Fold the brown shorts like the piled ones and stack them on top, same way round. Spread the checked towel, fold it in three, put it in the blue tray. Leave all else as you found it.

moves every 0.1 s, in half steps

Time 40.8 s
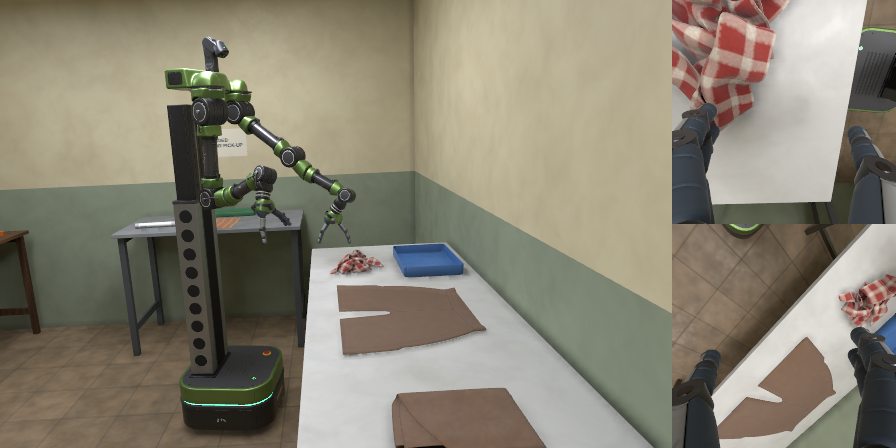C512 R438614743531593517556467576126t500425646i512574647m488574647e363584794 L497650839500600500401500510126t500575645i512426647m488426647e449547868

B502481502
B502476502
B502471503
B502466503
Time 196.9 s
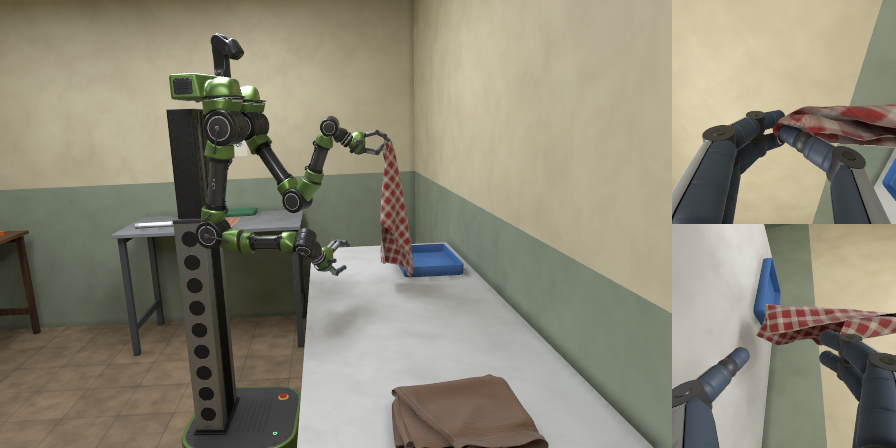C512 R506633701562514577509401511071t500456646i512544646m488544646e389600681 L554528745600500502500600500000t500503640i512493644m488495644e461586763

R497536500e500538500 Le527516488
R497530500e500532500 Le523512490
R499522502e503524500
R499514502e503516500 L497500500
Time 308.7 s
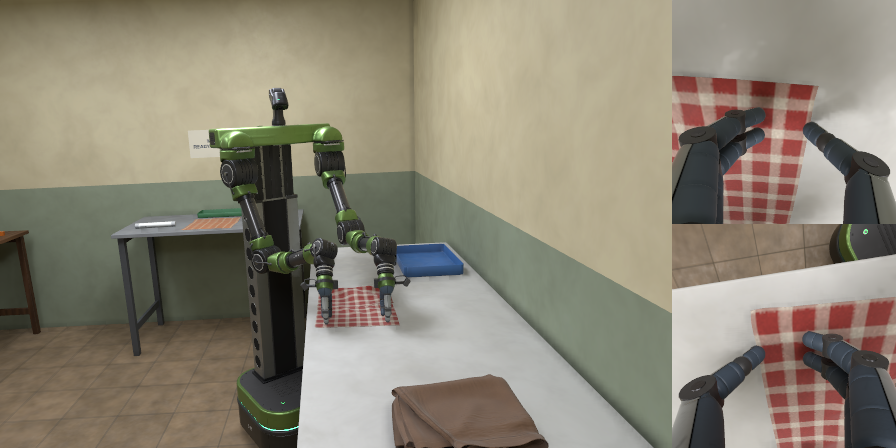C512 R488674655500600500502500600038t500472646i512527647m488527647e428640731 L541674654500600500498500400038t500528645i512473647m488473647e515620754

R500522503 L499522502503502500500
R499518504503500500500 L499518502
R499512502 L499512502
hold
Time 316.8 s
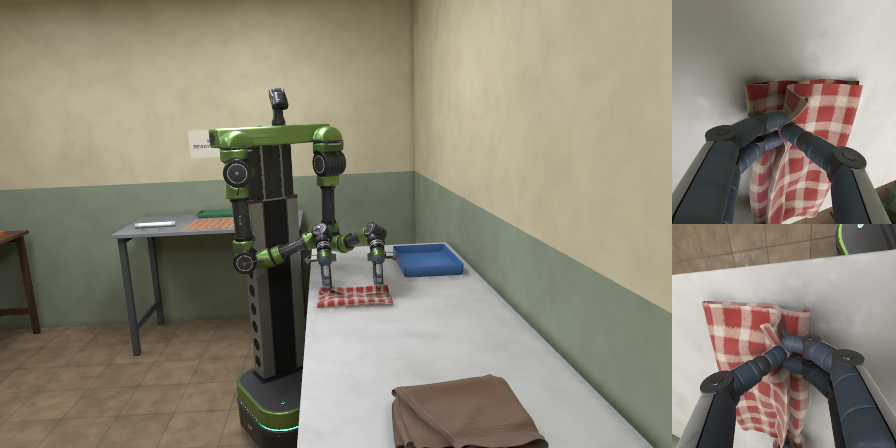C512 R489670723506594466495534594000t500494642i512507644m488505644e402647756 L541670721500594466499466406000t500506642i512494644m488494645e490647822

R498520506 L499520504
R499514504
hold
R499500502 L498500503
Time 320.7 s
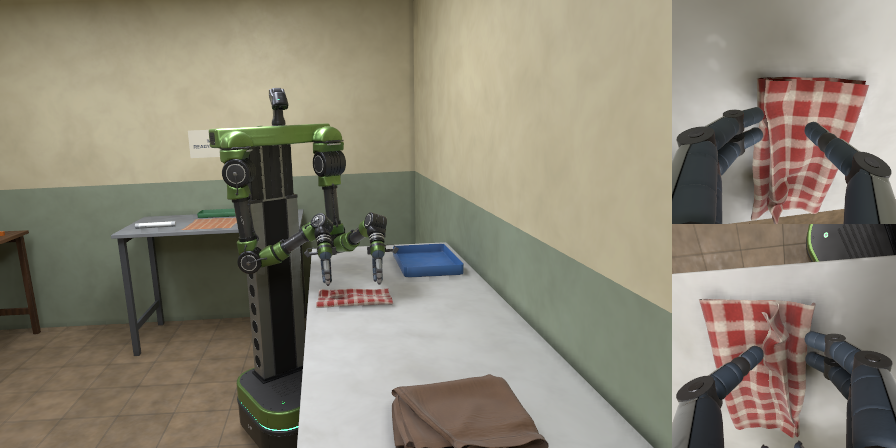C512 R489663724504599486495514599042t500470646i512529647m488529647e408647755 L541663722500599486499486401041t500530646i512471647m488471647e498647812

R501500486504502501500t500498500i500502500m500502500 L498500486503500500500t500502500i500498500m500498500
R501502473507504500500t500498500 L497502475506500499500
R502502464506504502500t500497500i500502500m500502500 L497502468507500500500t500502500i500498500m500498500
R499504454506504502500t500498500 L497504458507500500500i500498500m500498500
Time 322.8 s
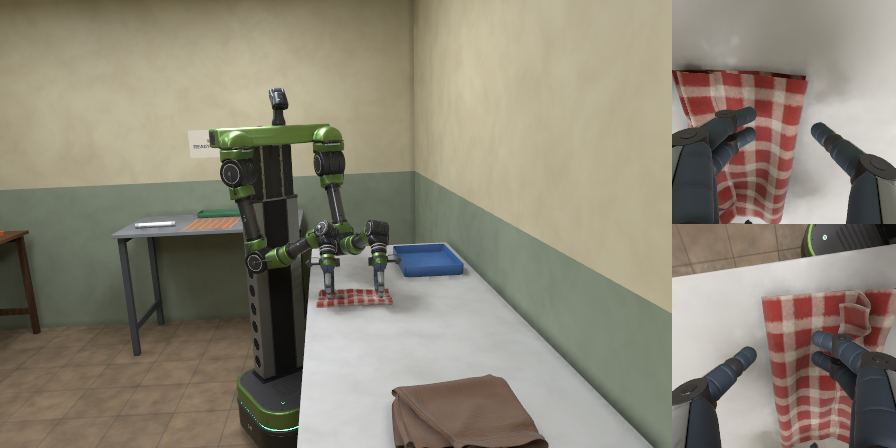C512 R491666698500600500501500600055t500463645i512536647m488536647e419645748 L540666696500600500499500400055t500537646i512464647m488464647e507642788

R500510507 L498508506502502501500
R498514509 L500514507
R499518512t500504500i500497500m500497500 L498518509i500501500m500501500
R499520512t500501500i500499500m500499500 L500522510t500499500
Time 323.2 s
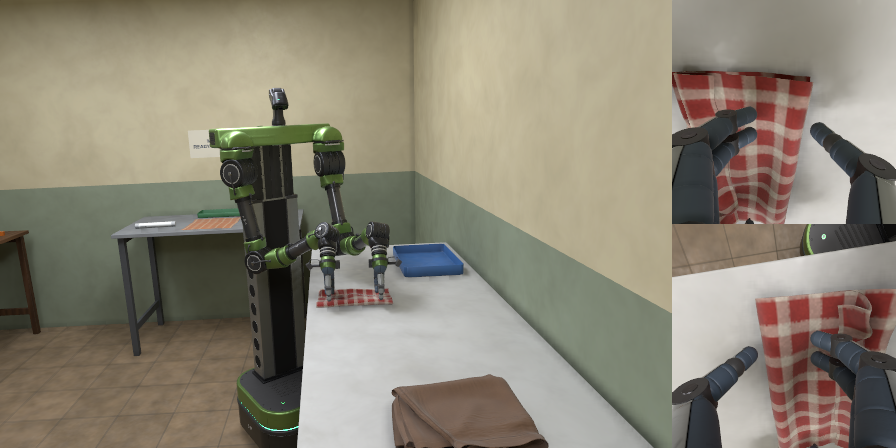C512 R491669700500600500502500600052t500465645i512534647m488534647e418645749 L540669697500600500498500400053t500536646i512465647m488465647e507642789

R500522513501502498500t500505499i500496499m500496499 L499522512500502500500t500495499i500503499m500503499
R500524513t500501500i500499500m500499500 L499524512t500498500i500502500m500502500
R499524514 L497522510t500496499i500504499m500504499
R498522513 L497522510t500499500i500500501m500500501
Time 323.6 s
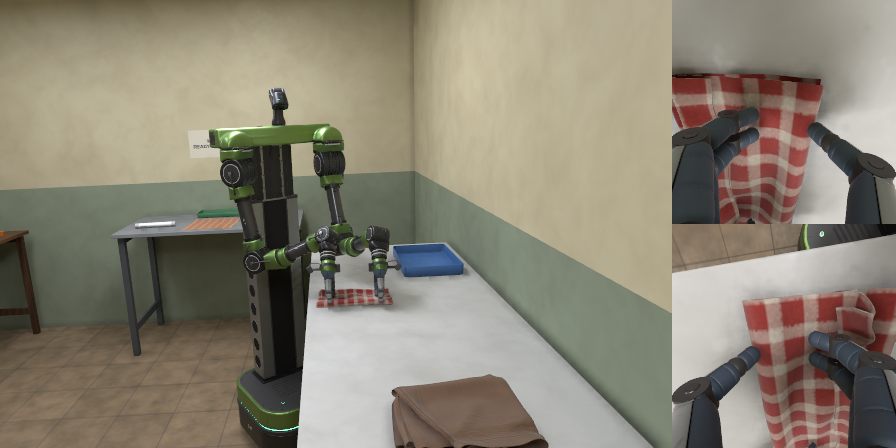C512 R491673702500600501503499600049t500467645i512533646m488533646e416646750 L540673699500600501497501400047t500532645i512468646m488468646e506643791

R499520512500502500500 L497520510501502498500t500501500i500501500m500501500
R500518510t500501500 L498518509t500500501
R500514507t500504500i500497500m500497500 L500514507i500501500
R498508506t500501500i500499500m500499500
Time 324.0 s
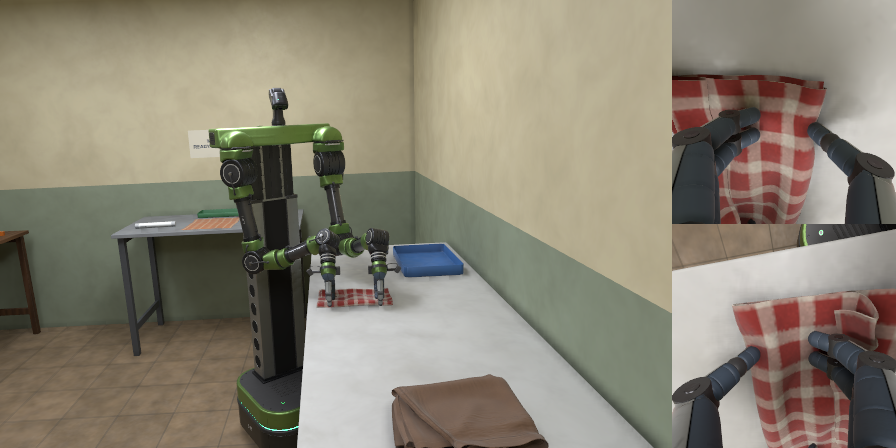C512 R491676703501600500504500600047t500468645i512532646m488532647e415646751 L540676700501600501496501400047t500533646i512469646m488469646e505643793

R499506504502500501500t500504500i500497500m500497500 L499508504
R499506504t500508498i500494499m500494499 Lt500499499
R499506504t500513497i500490498m500490498 L499506504t500493498i500503500m500503500
R498506506t500517495i500487497m500487497 L501506506t500488497i500508499m500508499
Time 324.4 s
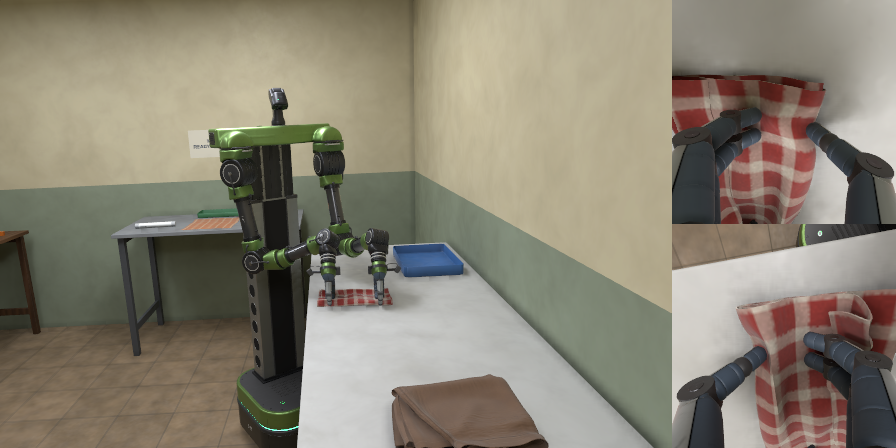C512 R491676704500600501504499600032t500476643i512526645m488526645e415646751 L540676701501600501496501400042t500530645i512470646m488470646e505643793

Rt500516495i500487497m500487497 L500506507t500480494i500514497m500514497
R498502506t500509498i500491499m500491499 L500506507t500474490i500521495m500521494
R501502506t500501501i500497500m500496500 Lt500479492m500518495
R500500507t500498502i500499501m500499501 L498502506t500491497i500511498m500510498
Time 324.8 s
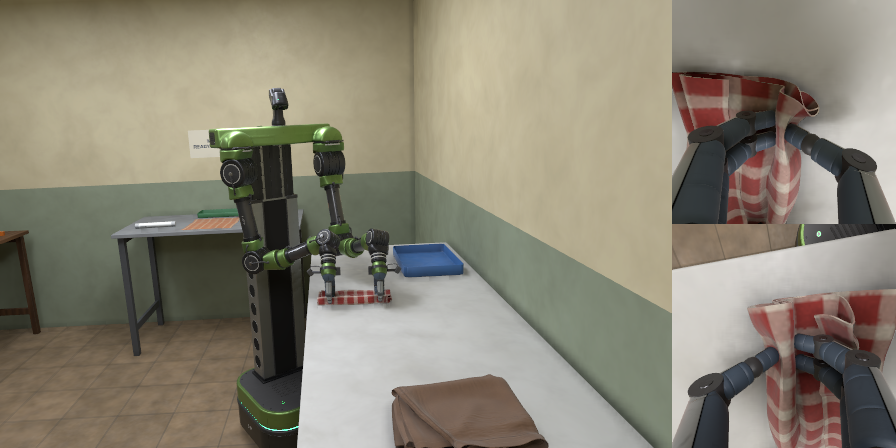C512 R491676704500600501504499600013t500486641i512516644m488516644e415646751 L540676702501600501496501400003t500507638i512486642m488488642e505644794

R500500507501500498500t500496503i500502502m500502502 L500500507502500501500t500500503i500503501m500502501
Rt500493503i500504502m500504502 L500500507t500503504i500501502m500500502
R500502507t500492503i500506502m500506502 L500500507t500505504i500498502m500497502
R500502507t500495503i500503502m500503502 L500502507t500509504i500495502m500494502
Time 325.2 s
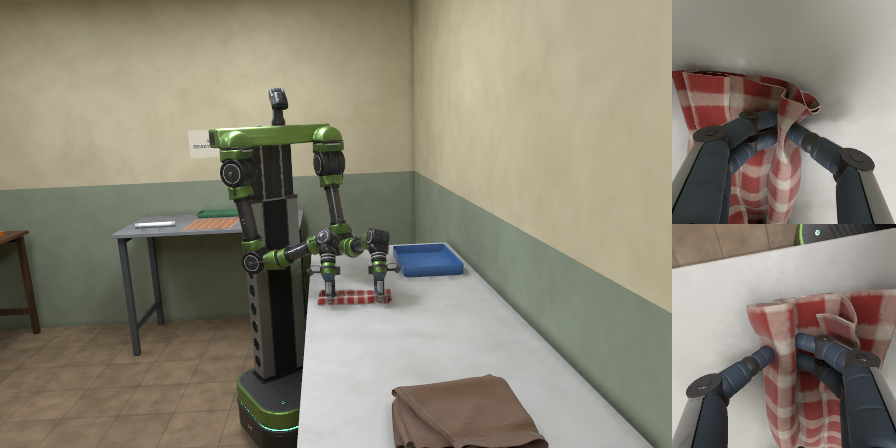C512 R491676705501600502504498600021t500481644i512519645m488519645e414646751 L540676703500600502496502400007t500511642i512487644m488487644e505644794

Rt500496502i500503502m500503502 L500502507t500511505i500493503m500493503
R498504506502500501500t500500501i500500501m500500501 L500502507i500494503m500495503
R498504506t500510497i500493498m500492498 L500504507t500506503i500494503
R498504509t500518493i500487495m500486495 L500504507t500503501i500496502
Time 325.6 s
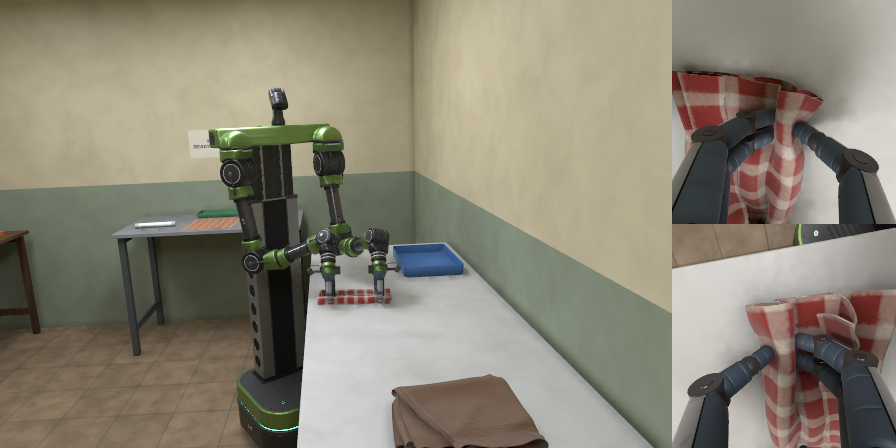C512 R491676706501600502504498600019t500481644i512518646m488518646e415646751 L540676703500600502496502400018t500519645i512484646m488483646e505644795

Rt500523489i500482493m500482493 L498506509t500495498i500502500m500503499
R498502506t500519491i500484494m500484494 L500506510503500500500t500488495i500507498m500508497
R498502506t500514493i500488496m500487495 Lt500481492i500513496m500513495
R500502507t500514494i500488496m500486495 L500504507t500478489i500516493m500517493
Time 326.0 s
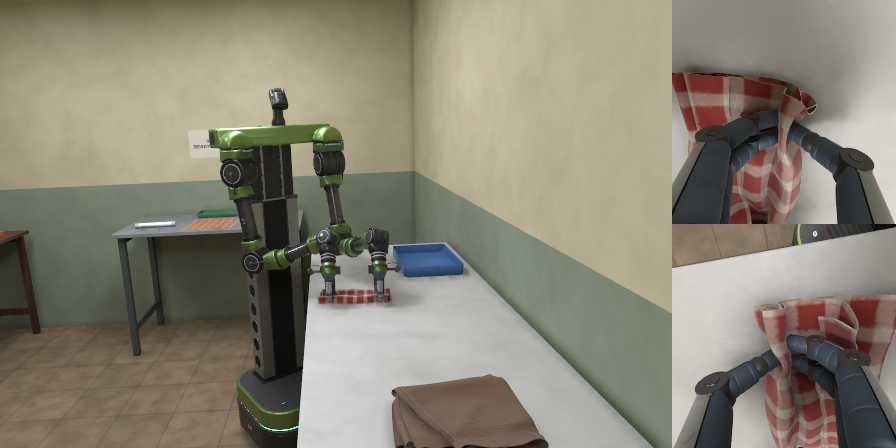C512 R491676707500600502504498600001t500492640i512510643m488511644e414646751 L540676704500600503496503400003t500510642i512489644m488489644e505644795

R500502507503500500500t500516492i500486494m500484493 L500502507t500480489i500516493m500516493
R500502507t500517492 L500502507t500481490i500516493m500515493
R498502506i500485493m500483492 L500502507502500501500
R498502506t500517491 L500502507
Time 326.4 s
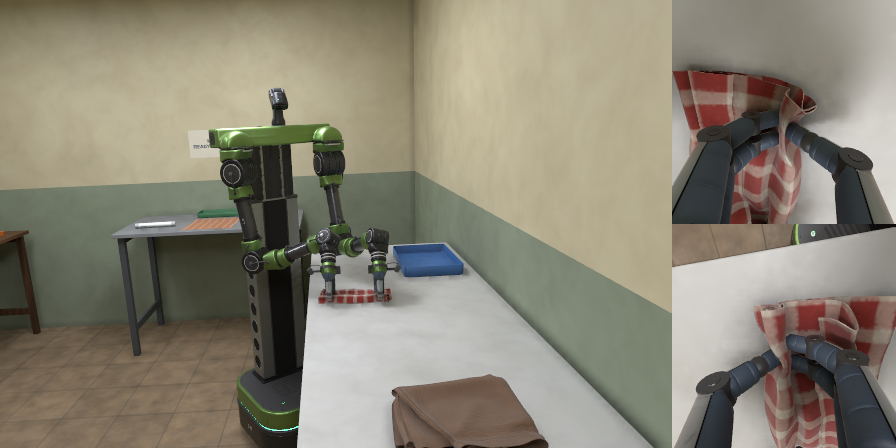C512 R491676708501600503504497600001t500492641i512509644m488511644e414646751 L540676705500600503496503400002t500509641i512489644m488490644e504644796

Rm500483493 L501502506503500500500
Rt500518491
hold
Lm500515493
Ri500484493m500482492
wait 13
Lt500480490
hold
hold
R499498502499500502500 L499498502497500500500i500517493
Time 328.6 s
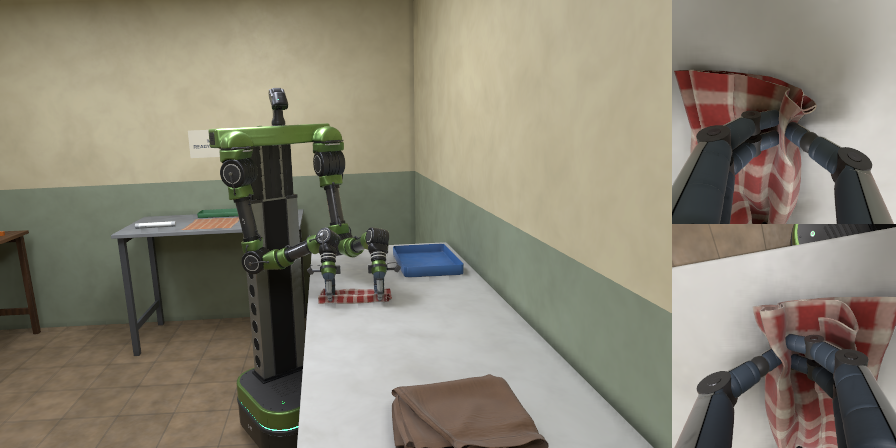C512 R491676708501600503504497600000t500493641i512509644m488511645e414646751 L540676705501600504496504400002t500509642i512489644m488490644e505644796

R499492502496500502500 L500492500494498501500
R500482500493498500500 L501482498492498501500t500480489m500516493
R501472498491498498500t500518490 L502470497492498501500
R501462496493498500500m500481491 L502460497492498501500
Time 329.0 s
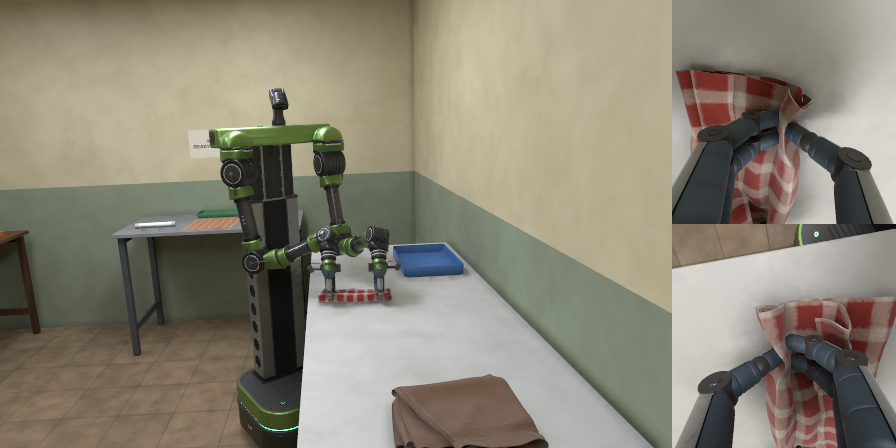C512 R491674708500600501504499600000t500493641i512509644m488511645e414646752 L540674705500600500497500400002t500509642i512489644m488490644e504644797

R503456492492498501500 L502454494493498500500
R504452491492498501500i500483492 L503452492493498500500i500518492
R504450491492498501500 L504450491491498498500
R503452490492498501500 L504452491490500500500
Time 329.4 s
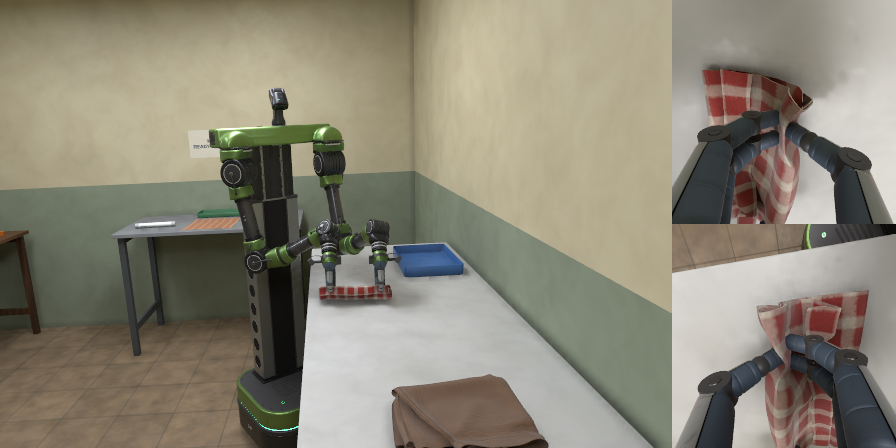C512 R492666706500600495502505600000t500493641i512509644m488511645e417646751 L541666703500600495498495400002t500509642i512489644m488490644e505644795

R503454490492498501500 L504454491492500501500
R507456488491498498500 L506456489492498501500
R508458486491498498500 L508458489493496500500
R512458481493498500500 L511458486493496500500
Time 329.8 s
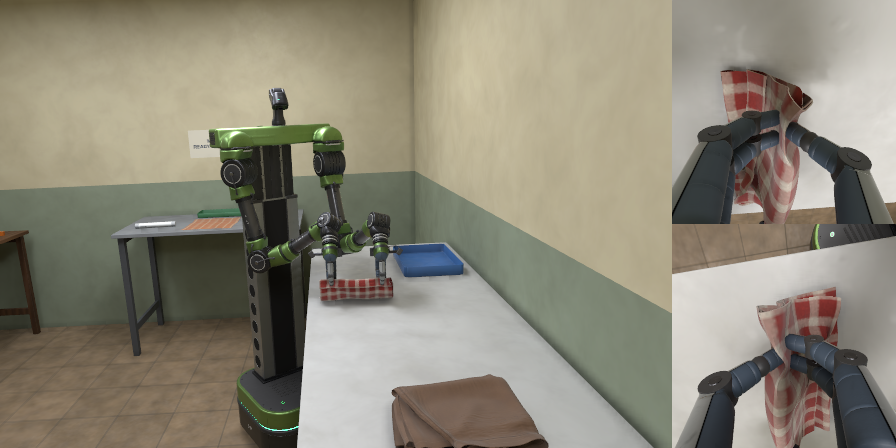C512 R493659704500600491501509600000t500493641i512509644m488511645e421645750 L542659702500600490499490400002t500509642i512489644m488490644e507643793

R514458478494498498500 L515456484494498501500
R519456475494496498500 L520454480494498501500
R522454471494496498500 L523454477494498501500
R525452467493496500500 L525454477493496500500
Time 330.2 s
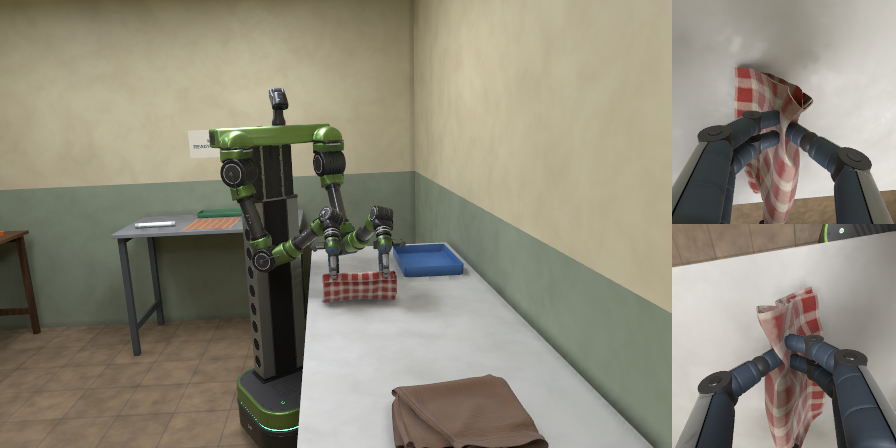C512 R497650699501599486499514599000t500493641i512509644m488511645e427643748 L546650698500599486501486401002t500509642i512489644m488490644e510641788

R527452465493498500500 L527452475493496500500
R528452463493498500500 L529452475492496501500
R531452463492496497500 L531450473
R533452460492496497500 L533452473493498500500
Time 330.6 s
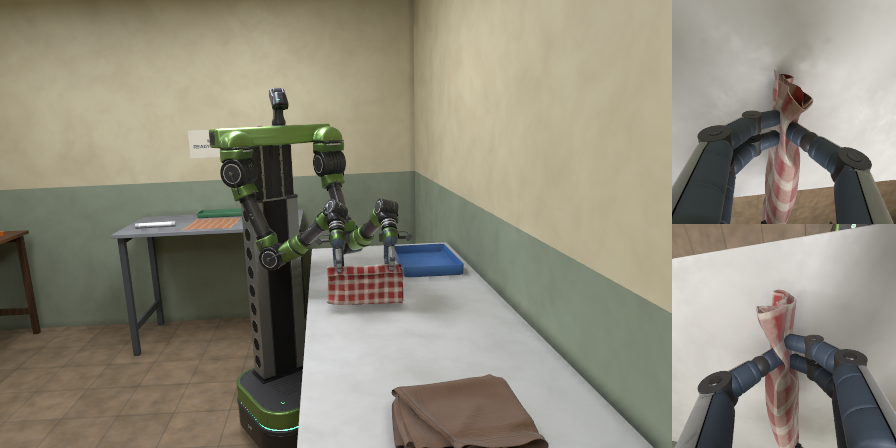C512 R502642692502598482497518598000t500493641i512509644m488511645e435640744 L551642693500598482503482402002t500509642i512489644m488490644e515638782

R534452458494496498500 L532452471493498500500
R533454457493498500500 L533454473493496500500
R533454460493496500500 L533452473493496500500
R533456460491496498500 L533454473493496500500
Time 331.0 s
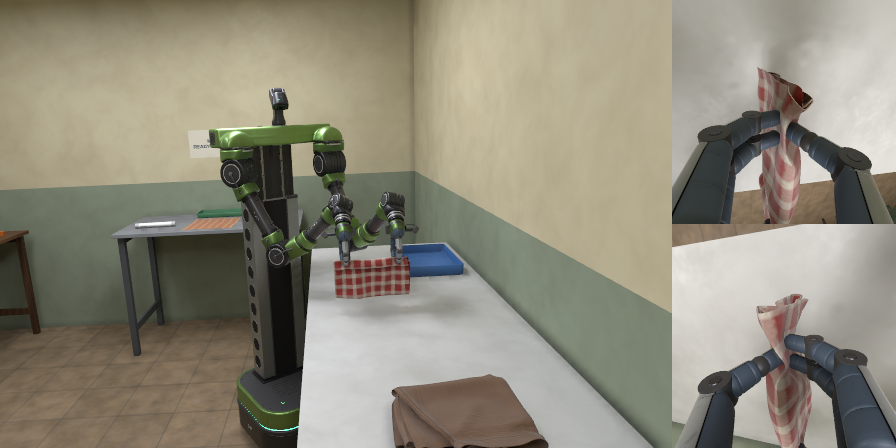C512 R509634685503598478495522598000t500493641i512509644m488510645e443636740 L557634688500598478505478402002t500509642i512489644m488490644e520634776

R532456461 L532456474492498501500
R529458462492498497500 L532458474492498501500
R531460463492496497500 L531462476493498500500
R528464466491496498500 L528464476493496500500
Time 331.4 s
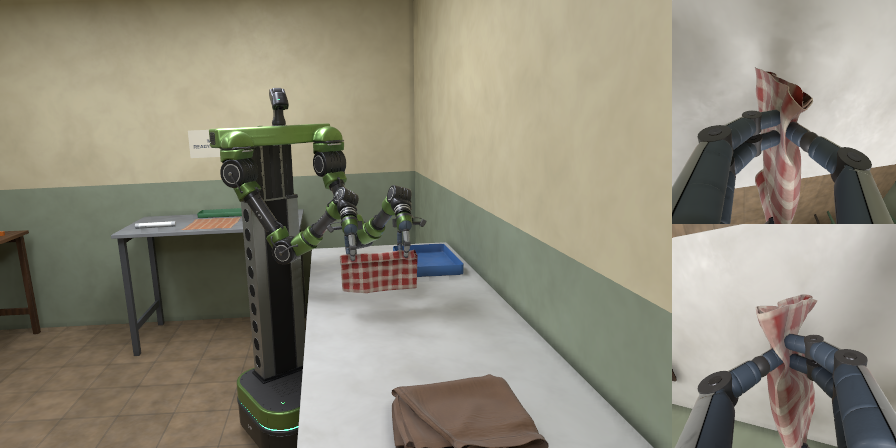C512 R515627678504597474494526596000t500493641i512509644m488511645e450632735 L563627683500597474506474404002t500509642i512489644m488490644e524630771

R526468469493496500500 L524466478493496500500
R522470471494498498500 L523470480493496500500
R519474475494498498500 L520474483493498500500
R517478478494496498500 L518478486493498500500
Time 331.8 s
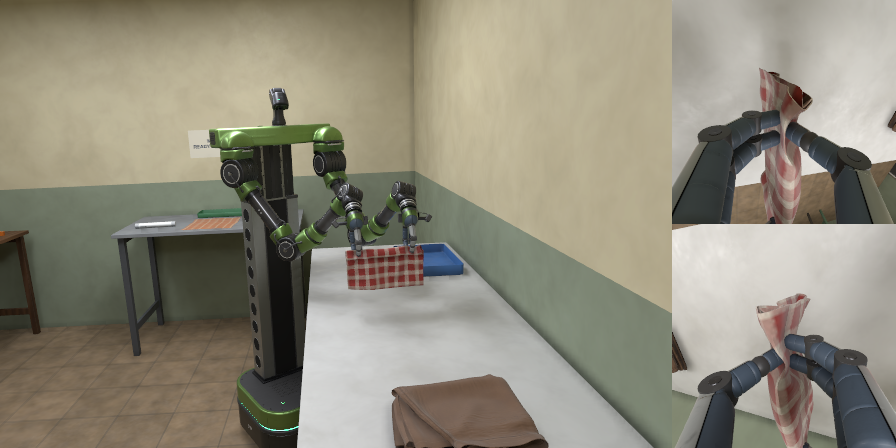C512 R520621672505596471492529595000t500493641i512509644m488510645e454628733 L568622679500595470508470405002t500509642i512489644m488490644e528627768

R513482482493496500500 L514480491492498501500
R508486489491496498500 L509486494493496502500
R505490494 L505490496494496501500
L501494498496498499500
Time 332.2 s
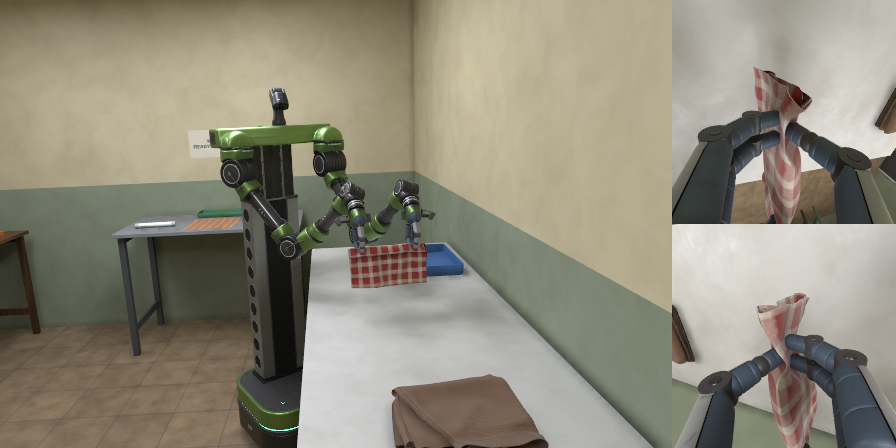C512 R522619669507594467490534594000t500493641i512509644m488510645e455627732 L570619677500594466510467406002t500509642i512490644m488491644e529626768

R498496499498500499500
hold
hold
hold
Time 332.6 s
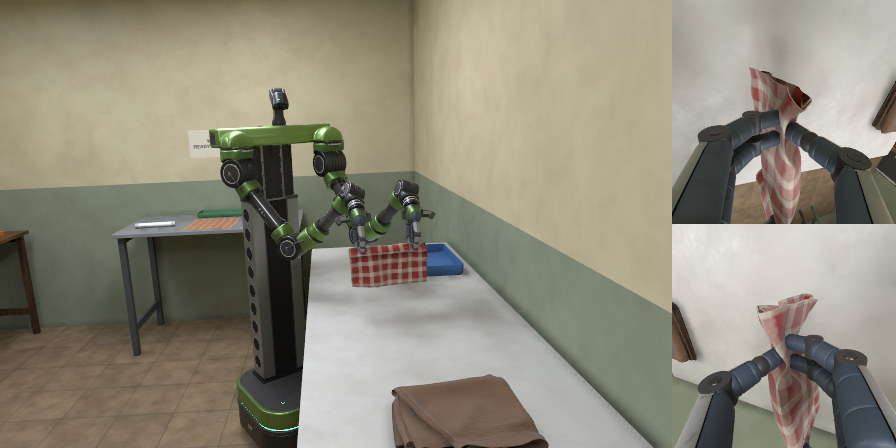C512 R522619669507594466490534593000t500493641i512509644m488510645e455627732 L571619677500594465510465407002t500509642i512490644m488491644e529626768

hold
hold
R494498501
hold
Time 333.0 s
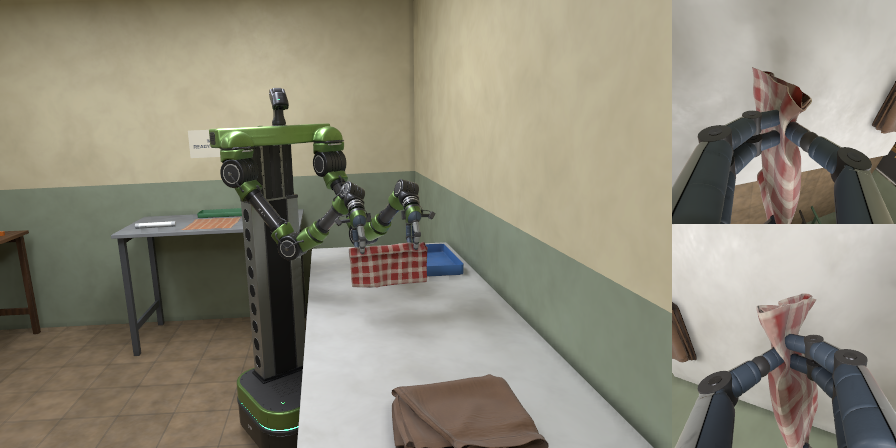C512 R522619669507594466490534593000t500493641i512509644m488510645e455627732 L571619677500594465510465407002t500509642i512490644m488491644e529626768

hold
hold
hold
hold
